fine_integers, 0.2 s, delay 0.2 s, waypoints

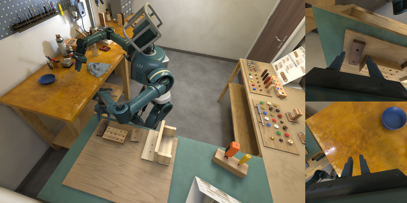R 494 -318 241, 44 14 -89, 43 -90 8, 20. L 436 117 66, 24 29 -93, -78 63 0, 64. Base. Camera 449 817 978, -34 -58 -74, -89 46 5
49422,-31780,24122,-29396,-6996,-7338,2017,43552,11656,6618,-11964,25147,2259,6384,0,0,0

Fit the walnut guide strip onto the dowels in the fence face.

49373,-31705,24056,-29247,-7104,-7380,2016,43644,11834,6418,-12038,25131,2247,6384,-1,-5,-1
